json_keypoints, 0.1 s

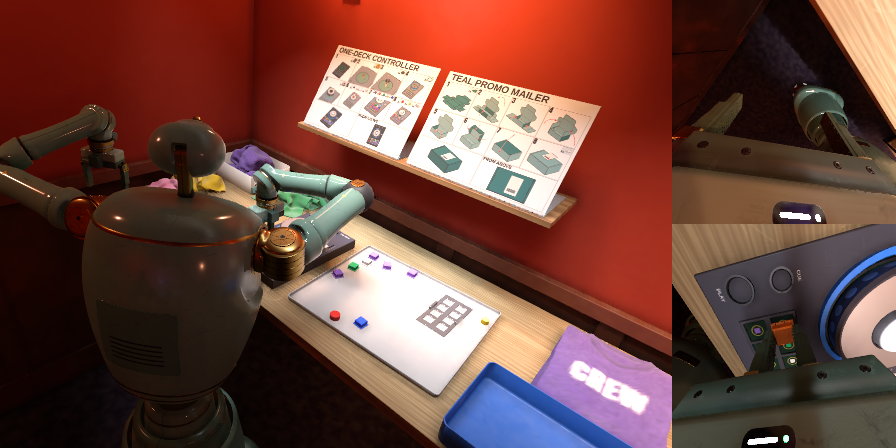R 434 -94 78, 0 0 -100, 84 -54 0, 25. L 367 399 199, 0 1 -100, 0 -100 -1, 110. Base. Camera -717 -454 826, 87 10 -49, 18 -98 11
{"right": {"points": [434.4, -93.6, 197.6, 415.5, -81.5, 77.6, 453.3, -105.6, 77.6]}, "left": {"points": [366.9, 398.2, 318.9, 366.6, 334.0, 198.5, 366.5, 464.0, 199.3]}, "base": [0.0, 0.0, 0.000]}

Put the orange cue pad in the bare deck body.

{"right": {"points": [434.6, -93.5, 193.2, 426.0, -87.9, 73.2, 443.3, -98.9, 73.2]}, "left": {"points": [366.7, 398.3, 318.9, 366.5, 334.0, 198.5, 366.3, 464.0, 199.3]}}
